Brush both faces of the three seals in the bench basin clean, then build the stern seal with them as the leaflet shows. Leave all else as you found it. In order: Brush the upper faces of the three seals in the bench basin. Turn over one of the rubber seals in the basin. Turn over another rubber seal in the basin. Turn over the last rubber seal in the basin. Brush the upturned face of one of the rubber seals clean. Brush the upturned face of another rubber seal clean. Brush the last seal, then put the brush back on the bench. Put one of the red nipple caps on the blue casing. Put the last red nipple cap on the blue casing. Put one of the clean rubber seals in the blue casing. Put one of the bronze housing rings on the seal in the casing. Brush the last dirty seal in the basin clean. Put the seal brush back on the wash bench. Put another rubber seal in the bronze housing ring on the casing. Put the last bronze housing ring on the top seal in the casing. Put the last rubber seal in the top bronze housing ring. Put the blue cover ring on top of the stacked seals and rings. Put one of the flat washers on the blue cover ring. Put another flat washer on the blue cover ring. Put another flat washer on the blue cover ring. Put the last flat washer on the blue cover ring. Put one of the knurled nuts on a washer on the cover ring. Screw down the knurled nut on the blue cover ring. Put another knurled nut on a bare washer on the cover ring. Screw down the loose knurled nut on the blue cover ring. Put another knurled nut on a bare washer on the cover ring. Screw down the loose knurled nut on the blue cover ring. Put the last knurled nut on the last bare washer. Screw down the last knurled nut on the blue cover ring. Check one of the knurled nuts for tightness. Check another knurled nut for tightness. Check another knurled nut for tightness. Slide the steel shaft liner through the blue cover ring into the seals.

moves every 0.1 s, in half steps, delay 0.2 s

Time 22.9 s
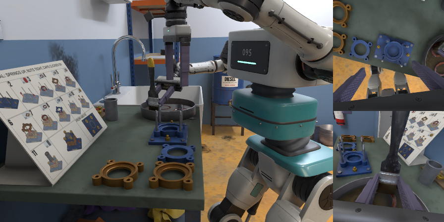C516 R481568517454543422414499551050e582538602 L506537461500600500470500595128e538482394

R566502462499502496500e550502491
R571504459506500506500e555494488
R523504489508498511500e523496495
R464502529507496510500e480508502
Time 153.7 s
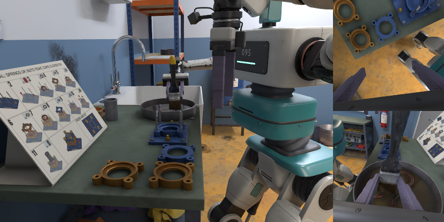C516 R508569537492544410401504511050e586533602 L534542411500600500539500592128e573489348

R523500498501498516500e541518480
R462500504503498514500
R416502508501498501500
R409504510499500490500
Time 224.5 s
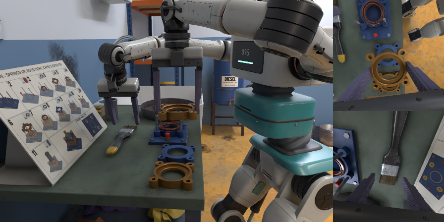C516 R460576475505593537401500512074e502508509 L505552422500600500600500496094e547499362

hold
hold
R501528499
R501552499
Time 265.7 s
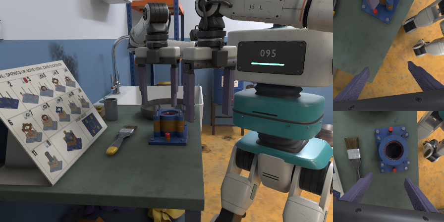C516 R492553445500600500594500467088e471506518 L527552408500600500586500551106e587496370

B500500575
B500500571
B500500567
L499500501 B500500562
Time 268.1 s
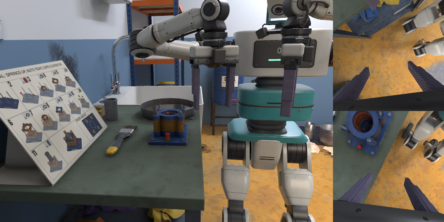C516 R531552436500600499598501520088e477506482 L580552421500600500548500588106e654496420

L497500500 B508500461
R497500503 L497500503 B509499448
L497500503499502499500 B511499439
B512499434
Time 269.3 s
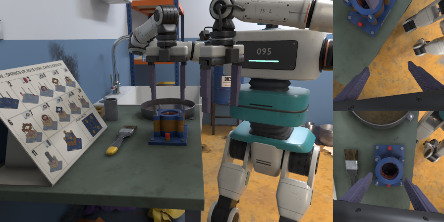C516 R498553465500600500597500476088e470506530 L535552431500600499581500558106e603496399

hold
hold
hold
R467500529500516500490 L520500469500488500500
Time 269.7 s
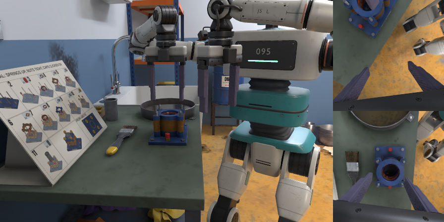C516 R498553465500600500597500475088e470506532 L535552431500600500582500558106e601496399

R435500557500534500481 L539502437500476500500
R425500567500540500500 L547502427500472500500
R425500567500538500471 L545500429500472500500
R425500567500538500500 L545500429500474500500e561500474
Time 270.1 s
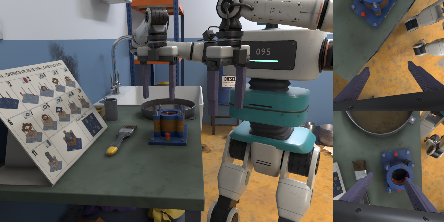C516 R488553473500600500591500459088e470508540 L540552422500600500574500567106e607497395

R424500565501538501482 L542502434501476499500
R424502565501538501500 L528500459501484499500
R425504567501540501492
R425506567501540501500
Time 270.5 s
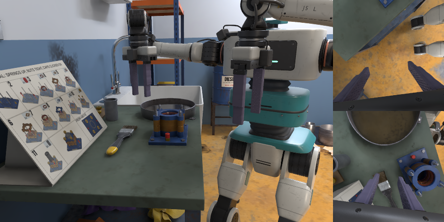C516 R472553488500600500575500434051e473512557 L550553408500600501560500580106e620498389

R425508567501538501492
R425508564501538501500
R425506564501538501492
R425506567500538500500
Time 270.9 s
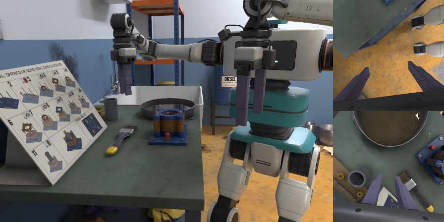C516 R455554503500600500552500415035e478515567 L550553407500600500560500580106e622498388

R425510567500538500496
R425518564501538501500
R428524561501536504500
R430534560500536503500
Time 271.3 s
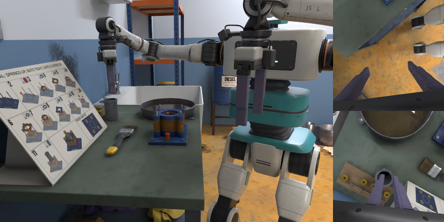C516 R438556518501600500525499403023e481517572 L550552407500600500560500580106e622498388

R431542558501536501500
R431544558501534501500
R433544557501534501500
R433544557500534503500
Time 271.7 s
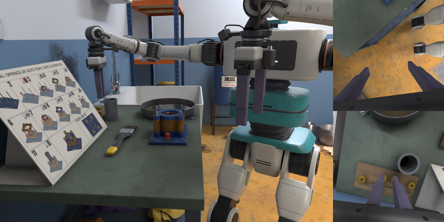C516 R423564531501600500497500400023e481517574 L550552407500600500560500580106e622498388

R437542553501532504500
R460530530501520501500
R486516508501506501500
R497506497
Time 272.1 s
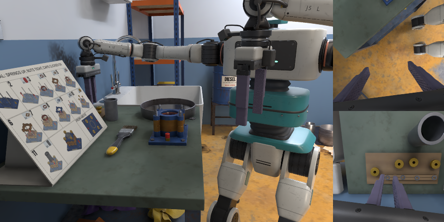C516 R410573544501600500472500404023e479518570 L550552407500600500560500580106e622498388

hold
hold
hold
hold
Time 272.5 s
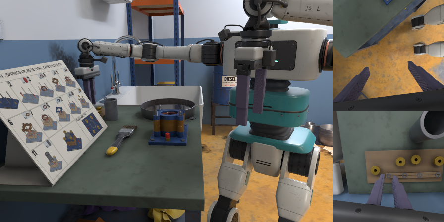C516 R409575544500600500472500404023e478518569 L550552407500600500560500580106e622498388

hold
hold
R500500497
hold
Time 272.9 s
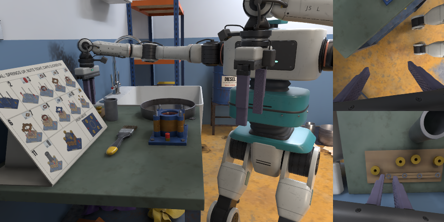C516 R409575544500600500472500404023e478518569 L550553407500600500560500580106e622498388

hold
hold
R500524503
R500544503
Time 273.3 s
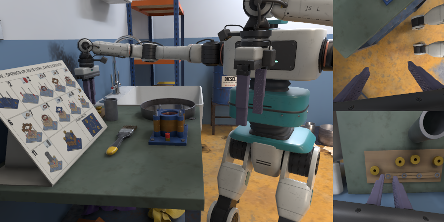C516 R409575543500600500472500404023e478518569 L550553407500600500560500580106e622498388

R499534501
R500514500
R500504500
hold
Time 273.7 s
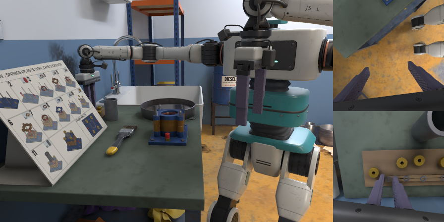C516 R409581544500600500472500404023e479519569 L550552407500600500560500580106e622498388

R500504500500498500477
hold
hold
hold
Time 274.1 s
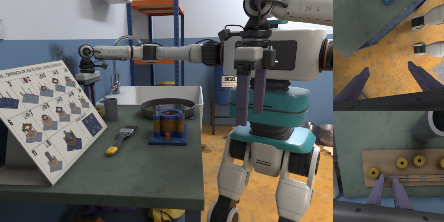C516 R409581544500600500472500404023e479519570 L550553407500600500560500580106e621498388

hold
hold
hold
hold
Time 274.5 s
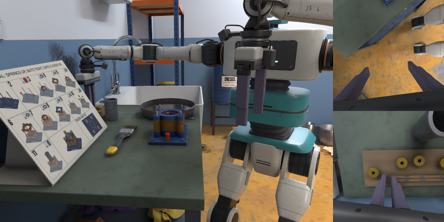C516 R409581544500600500473500404014e479519570 L550553407500600500560500580106e621498388

R504462496
R514424489
R540424472
R564444457
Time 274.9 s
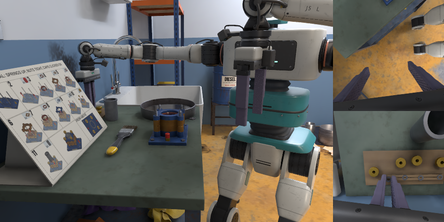C516 R409575543500600500473500404014e479518570 L550553407500600500560500580106e622498388

R577458450
R580462448
R582462446
R582464446
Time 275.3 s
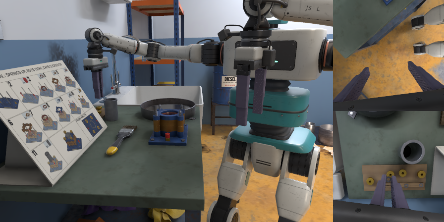C516 R423563534499600500473500404014e482517575 L550552407500600500560500580106e621498388

R582464446
R582466446
R583472445
R584482444
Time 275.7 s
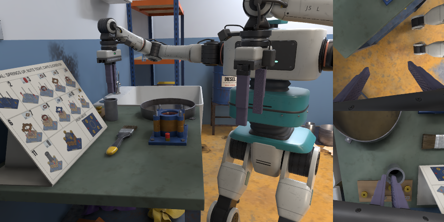C516 R441555522499600500473500404014e484517577 L550552407500600500560500580106e621498388

R586494442
R586502442
R587506441
R587508441
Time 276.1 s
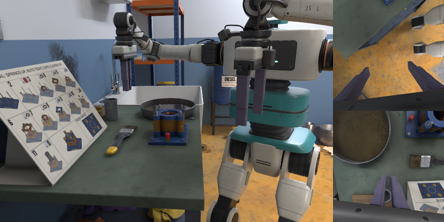C516 R457552511499600500473500404014e482517575 L550553407500600500560500580106e621498388

R587508441e481494460
R587508441e478488454
R586506442
R586508442
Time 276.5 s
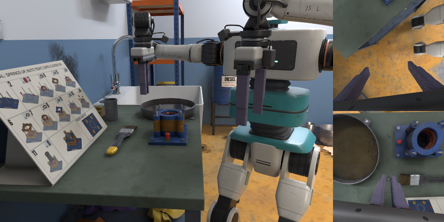C516 R478554497499600500473500404014e478516567 L550552407500600500560500580106e621498388

R589508442
R589508442
R586508442
R579508446e490482412
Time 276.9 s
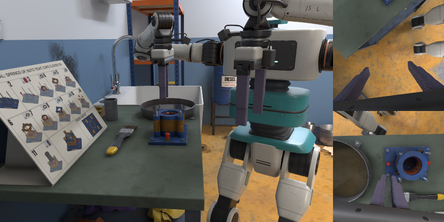C516 R497555484499600500473500404014e472513552 L550552407500600500560500580106e621498388

R550508468
R517508489
R501506499
hold
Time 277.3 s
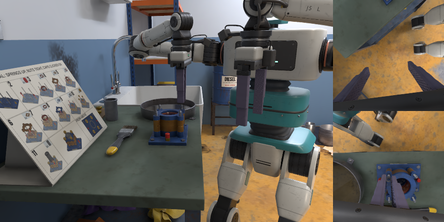C516 R511557475499600500473500404014e470510534 L550553407500600500560500580106e621498388

hold
R500502500
R499504501
R499506501
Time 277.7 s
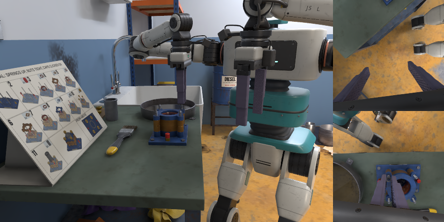C516 R511558475500600500473500404014e469510535 L550553407500600500560500580106e621498388

R499508499500502500500
R499510499
R500510500
R501510501
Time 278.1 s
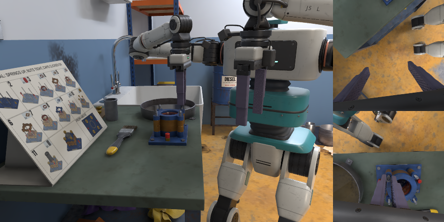C516 R510559475500600500472500404014e469511535 L550553407500600500560500580106e622498388

R500512500
R500512500
R500510500
R500510500
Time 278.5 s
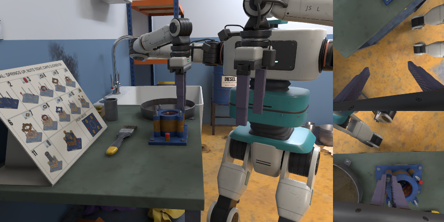C516 R510562475500600500472500404014e469512535 L550553407500600500560500580106e622498388

R500508500
hold
hold
R500500500500500500510
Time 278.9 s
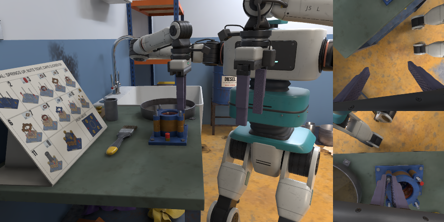C516 R510564475500600500472500404014e469513536 L550553407500600500560500580106e622498388

R500500500500500500509
hold
hold
R500496500
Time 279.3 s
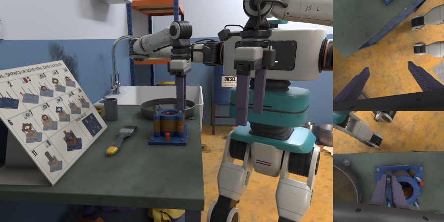C516 R510564475500600500472500404020e469513536 L550553407500600500560500580106e622498388

R494466506
R486432511
R463444533
R437478555
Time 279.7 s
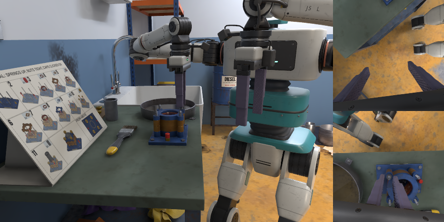C516 R509558476500600500472500404023e469512536 L550553407500600500560500580106e622498388

R421500568
R417506566
R417506564
R417506561
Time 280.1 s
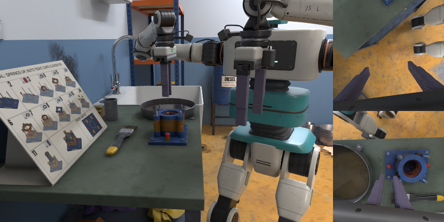C516 R498553486500600499472499404023e472513552 L550553407500600500560500580106e622498388

R414508558
R413508556
R411508555
R411506552
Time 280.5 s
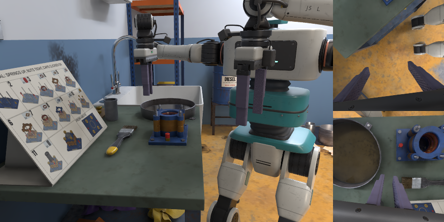C516 R477555501501600499472500404023e479516570 L550553407500600500560500580106e622498388

R409506549
R406508546
R406508544
R406508541
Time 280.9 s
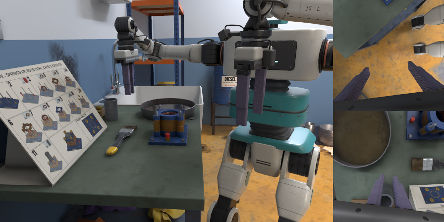C516 R457556513501600499472500404023e484517577 L550553407500600500560500580106e622498388

R403508538
R402506536
R400506532
R399508531
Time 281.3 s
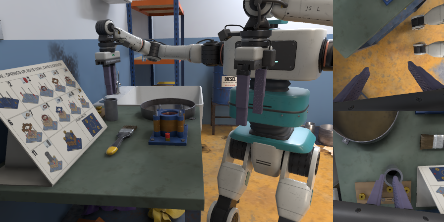C516 R436558523501600499472500404023e483517576 L550553407500600500560500580106e622498388

R400516529e473492449 Le500500500
R403526524
R430552514
R466582505
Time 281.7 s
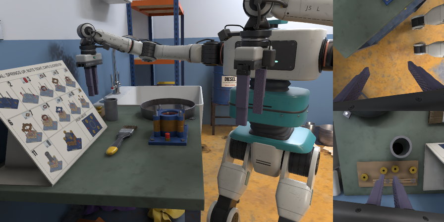C516 R414561530502600499472500404023e477517566 L550552407500600500560500580106e622498388

R487568501 L500500500
R496534499
hold
hold
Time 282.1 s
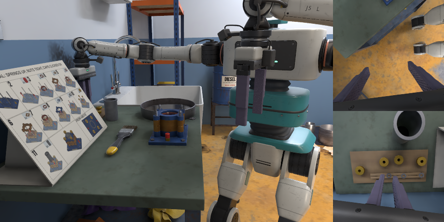C516 R407574532501600500472500404023e475518562 L550552407500600500560500580106e622498388

hold
R500524500
R500544500
R500534500
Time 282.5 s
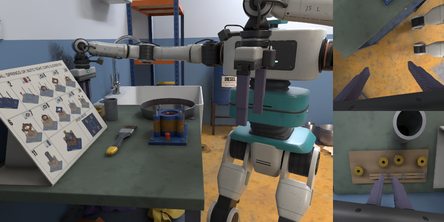C516 R407575531500600500472500404023e475518562 L550553407500600500560500580106e621498388

R500514500
R500504500
hold
R500504500500500500477
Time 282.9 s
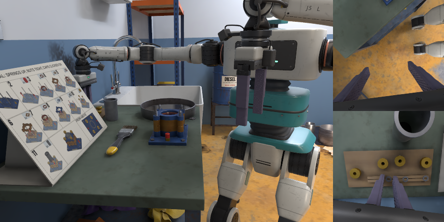C516 R407581532500600500472500404023e476520563 L550552407500600500560500580106e621498388

hold
hold
hold
hold
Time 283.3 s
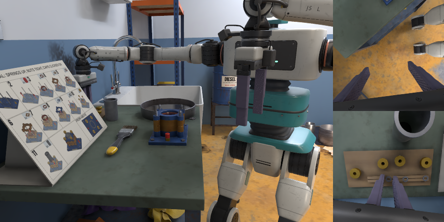C516 R407581532499600500472500404023e476520563 L550553407500600500560500580106e621498388

hold
hold
hold
R499462499
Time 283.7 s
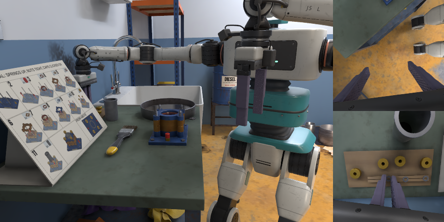C516 R407581532500600500472500404014e476520563 L550553407500600500560500580106e621498388

R501420499
R517406497
R534416498
R557444493
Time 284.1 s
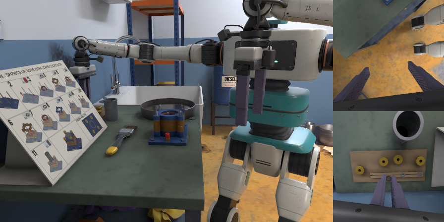C516 R408570531499600499472499404014e475518562 L550553407500600500560500580106e621498388

R579470484
R591486476
R595494469
R594498459
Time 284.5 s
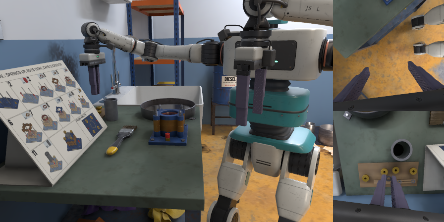C516 R422559529498600500472500404014e479517570 L550553407500600500560500580106e621498388

R589500451
R584500444
R582500441
R579498435
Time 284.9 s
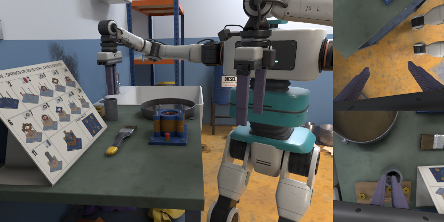C516 R442558520498600500472500404014e483517577 L550553407500600500560500580106e621498388

R576498432
R575500431
R575500428
R575498428e474492450 Le500500500
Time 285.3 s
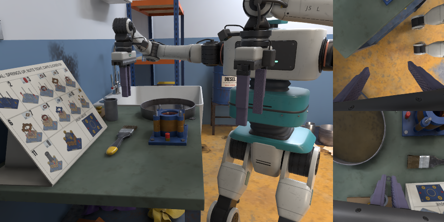C516 R459557506499600500472500404014e481517573 L550553407500600500560500580106e621498388

R573498429e475486446
R573496432
R575498436
R573500440
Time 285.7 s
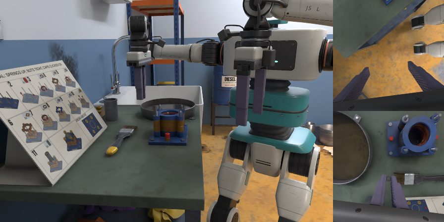C516 R475557490499600500472500404014e475515562 L550553407500600500560500580106e621498388

R567500449
R542504468
R514508489
hold
